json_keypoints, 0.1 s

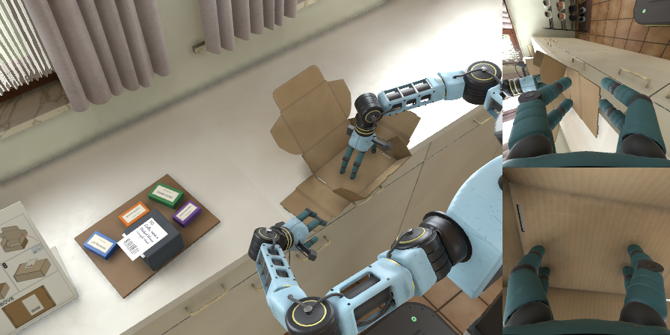R 489 -33 14, 1 0 -100, -30 96 0, 112, tips 19 -66 131, 19 66 131, -19 66 131, -19 -66 131. L 365 256 39, 11 -83 -54, -6 54 -84, 40, tips 18 28 131, 19 -28 131, -19 -28 131, -19 28 131. Base. Camera -144 752 1119, 56 -34 -76, -57 -82 -5
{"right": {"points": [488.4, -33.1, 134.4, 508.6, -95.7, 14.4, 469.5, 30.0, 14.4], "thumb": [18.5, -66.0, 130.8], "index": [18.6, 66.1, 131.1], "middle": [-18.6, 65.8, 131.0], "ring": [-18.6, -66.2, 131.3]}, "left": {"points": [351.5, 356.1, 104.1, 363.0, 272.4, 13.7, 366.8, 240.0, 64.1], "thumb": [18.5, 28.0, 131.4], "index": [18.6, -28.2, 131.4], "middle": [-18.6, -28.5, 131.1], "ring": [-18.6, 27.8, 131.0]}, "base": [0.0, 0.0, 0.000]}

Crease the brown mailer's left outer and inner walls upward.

{"right": {"points": [489.4, -33.6, 124.6, 506.8, -91.2, 4.6, 471.1, 24.1, 4.7], "thumb": [19.4, -62.3, 132.2], "index": [18.6, 60.2, 132.9], "middle": [-18.6, 61.1, 132.6], "ring": [-18.6, -59.4, 133.1]}, "left": {"points": [351.1, 354.0, 73.8, 362.6, 270.7, -17.0, 367.3, 238.2, 33.4], "thumb": [18.5, 28.1, 131.4], "index": [18.6, -28.3, 131.3], "middle": [-18.6, -28.3, 131.1], "ring": [-18.6, 28.8, 130.8]}}
